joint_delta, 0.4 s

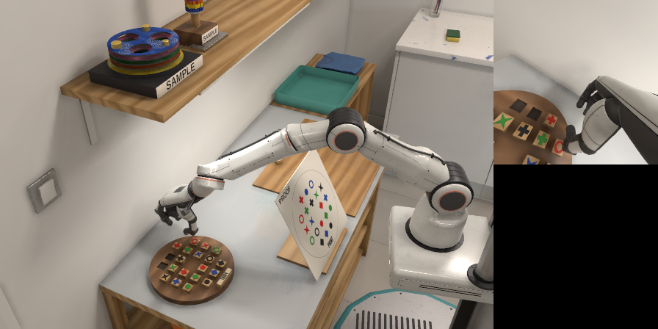R joints -8 53 68 -42 34 43, 869 72 819, 1 0 -100, 95 -32 1, 30, tips 25 29 160, 24 100 156, 9 61 105, -14 57 94, -30 56 84. Torso joints 485. Base. Camera 367 1174 1971, 18 -78 -60, -98 -22 -2

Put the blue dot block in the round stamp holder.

R571397659437453600497t498504495i499501501m500500500r500500499l500500499 B500500500
